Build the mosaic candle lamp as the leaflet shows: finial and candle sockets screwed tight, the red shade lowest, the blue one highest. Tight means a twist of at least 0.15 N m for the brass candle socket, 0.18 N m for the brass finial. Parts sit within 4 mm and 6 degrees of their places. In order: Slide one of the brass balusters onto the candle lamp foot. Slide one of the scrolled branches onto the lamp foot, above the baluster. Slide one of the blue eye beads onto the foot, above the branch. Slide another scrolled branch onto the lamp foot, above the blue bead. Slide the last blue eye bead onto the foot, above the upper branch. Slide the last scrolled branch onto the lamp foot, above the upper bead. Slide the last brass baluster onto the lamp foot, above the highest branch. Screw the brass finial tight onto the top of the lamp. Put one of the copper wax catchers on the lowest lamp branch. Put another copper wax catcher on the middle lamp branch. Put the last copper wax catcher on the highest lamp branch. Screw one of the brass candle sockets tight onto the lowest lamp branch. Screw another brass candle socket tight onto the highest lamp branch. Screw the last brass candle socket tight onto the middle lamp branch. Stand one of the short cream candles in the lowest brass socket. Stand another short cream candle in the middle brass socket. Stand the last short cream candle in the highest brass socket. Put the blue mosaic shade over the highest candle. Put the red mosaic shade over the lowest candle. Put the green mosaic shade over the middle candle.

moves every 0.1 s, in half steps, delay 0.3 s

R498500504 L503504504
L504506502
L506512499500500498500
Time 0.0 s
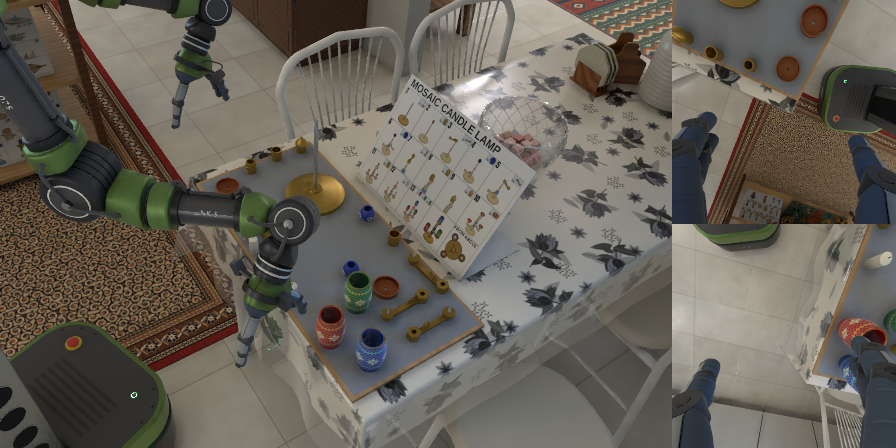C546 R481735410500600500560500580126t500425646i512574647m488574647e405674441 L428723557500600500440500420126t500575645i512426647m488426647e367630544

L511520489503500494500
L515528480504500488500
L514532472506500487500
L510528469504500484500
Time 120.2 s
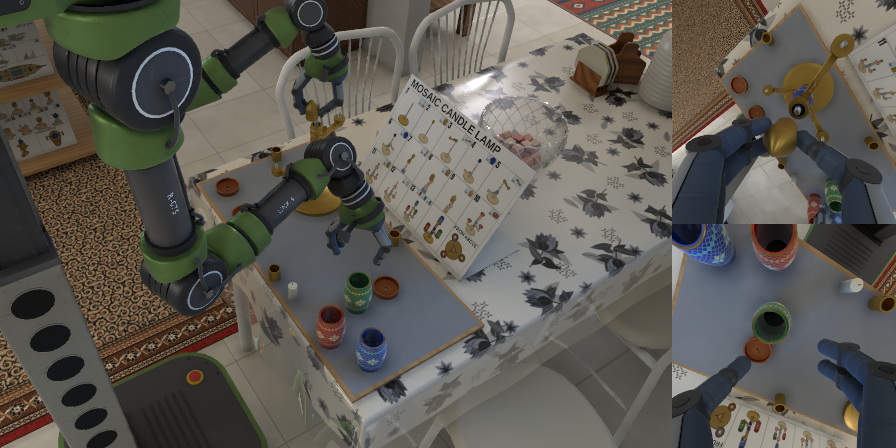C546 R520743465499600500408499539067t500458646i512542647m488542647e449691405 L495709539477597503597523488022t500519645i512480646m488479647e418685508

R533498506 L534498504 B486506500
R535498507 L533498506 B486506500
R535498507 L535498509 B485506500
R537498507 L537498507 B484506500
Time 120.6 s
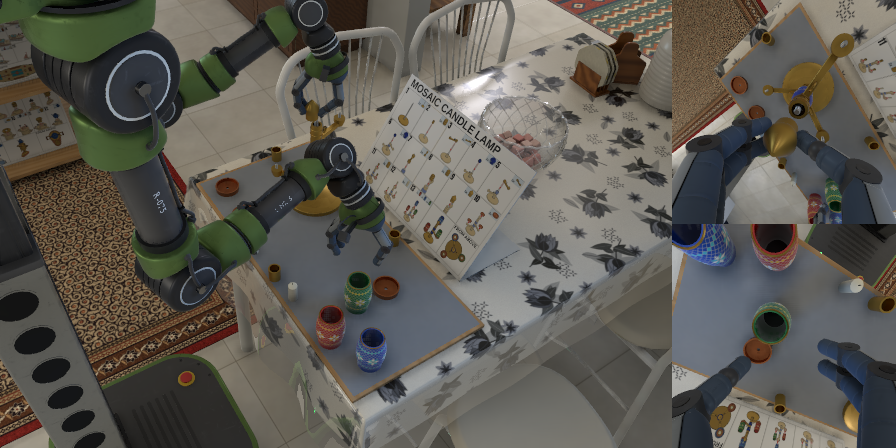C546 R520743465499600500408499539067t500458646i512542647m488542647e447691407 L495709539477597503597523488022t500519645i512480646m488479647e417683509

R537498507 L539496507 B484506500
R537498507 L538496505 B485506500
R539498507 L539498507 B485506500
R541500507 L539500507 B484507500
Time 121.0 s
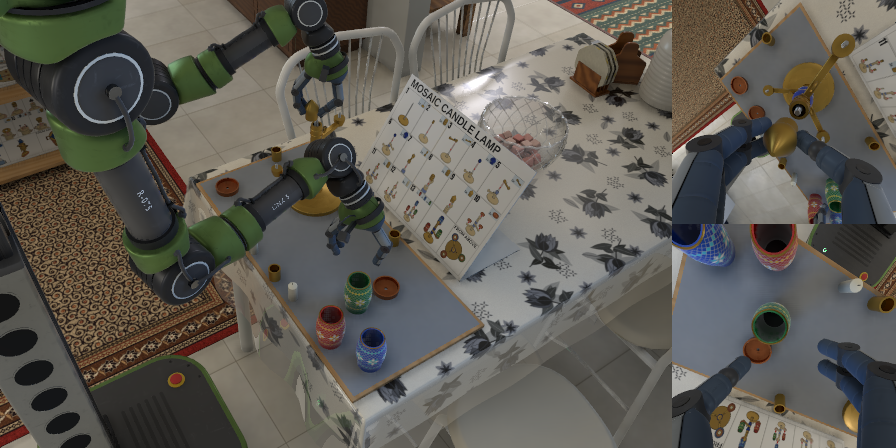C546 R520743465499600500408499539067t500458646i512542647m488542647e444691410 L495709539477597503597523488022t500519645i512480646m488479647e415680509

R539498507 L539498507 B484507500
R537498507 L537496507 B484506500
R537498507 L537496507 B484506500
R539498507 L537498507 B485506500
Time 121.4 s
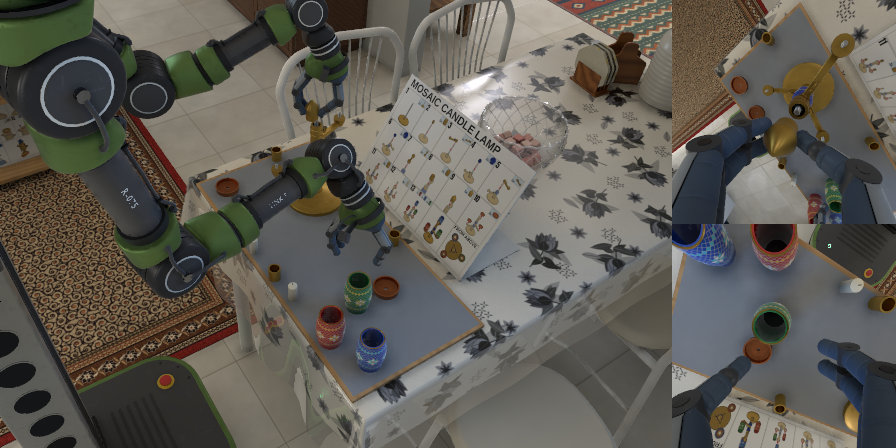C546 R520743465499600500408499539067t500458646i512542647m488542647e441689412 L495709539477597503596523488022t500519645i512480646m488479647e414677510

R537498507 L537498507 B485506500
R537498507 L535498507 B486506500
R533498506 L535498507 B486506500
R533496506 L531498506 B487505500
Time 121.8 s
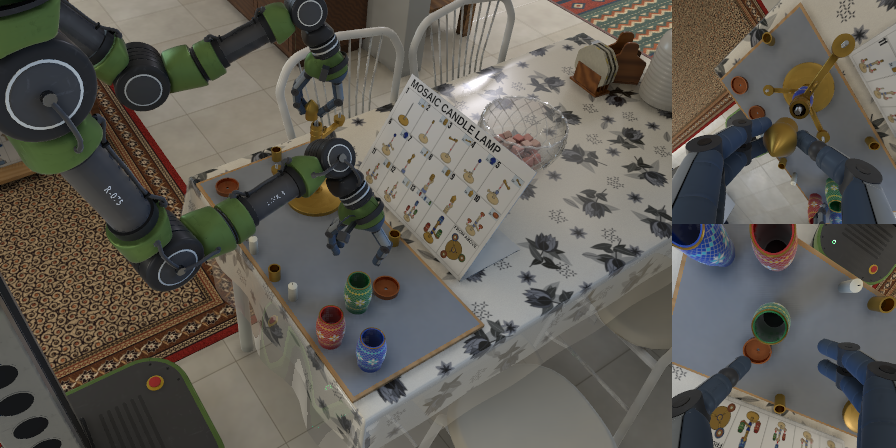C546 R520743465499600500408499539067t500458646i512542647m488542647e439688414 L495709539477597503597523488022t500519645i512480646m488479647e412673510

R529498506 L531498506 B487505500
R530498504 L530496504 B488505500
R528498504 L528496504 B488504500
R528498506 L526496505 B489504500
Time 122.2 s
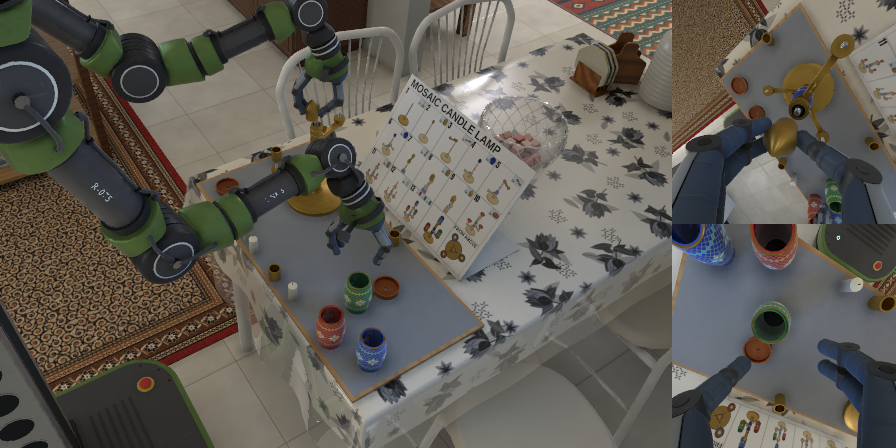C546 R521743465499600500408499539067t500458646i512542647m488542647e438686416 L495709539477597503597523488022t500519645i512480646m488479647e411668510

R524498503 L524498505 B490504500
R522498505 L520498505 B492504500
R518498504 L518498504 B493503500
R516498504 L516498502 B493502500
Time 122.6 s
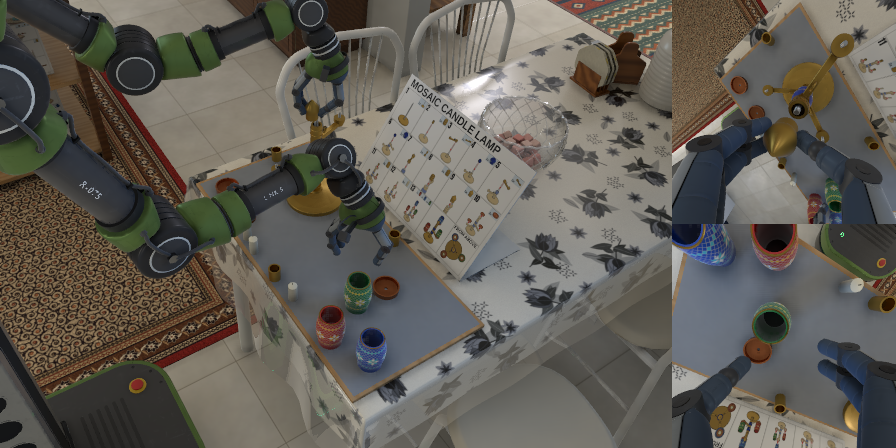C546 R521743465499600500408499539067t500458646i512542647m488542647e437684418 L495709539477597503597523488022t500519645i512480646m488479647e410664510

R514498502 L514498502 B494502500
R512498500 L510496499 B495502500
R508498499 L508496501 B496502500
R506498501 L506498501
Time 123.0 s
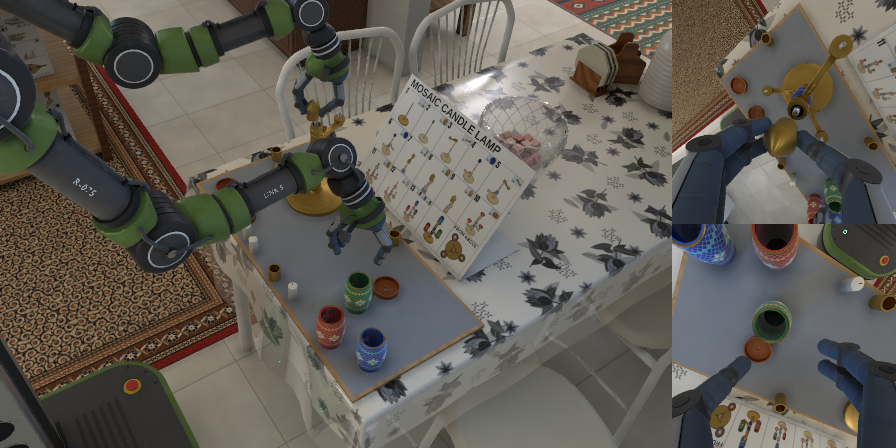C546 R521743465499600500408499539067t500458646i512542647m488542647e436682419 L496709539477597503597523488022t500519645i512480646m488479647e410660510

B499501500
hold
hold
hold
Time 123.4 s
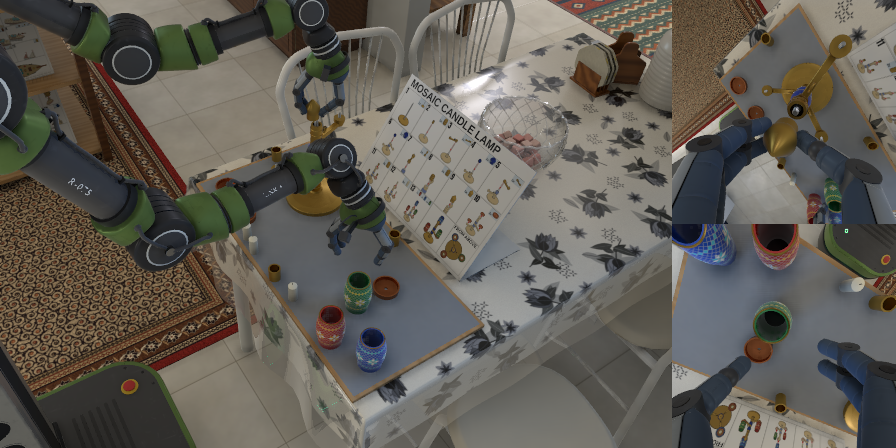C546 R521743465499600500408499539067t500458646i512542647m488542647e436682419 L496709539477597503597523488022t500519645i512480646m488479647e410658510

hold
hold
L494498497
hold
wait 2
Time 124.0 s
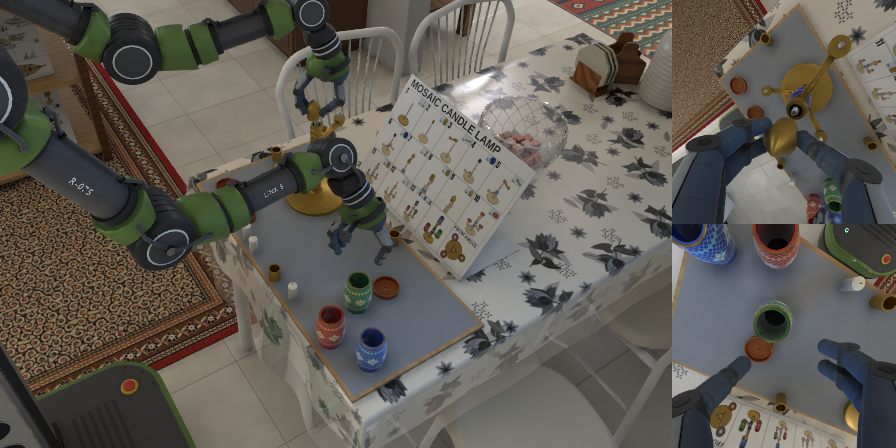C546 R521743465500600500408499539067t500458646i512542647m488542647e436682419 L496709539477597503597523488022t500519645i512480646m488479647e410658510

hold
hold
L496498499
Lt500488496m500513496
hold
L496498499
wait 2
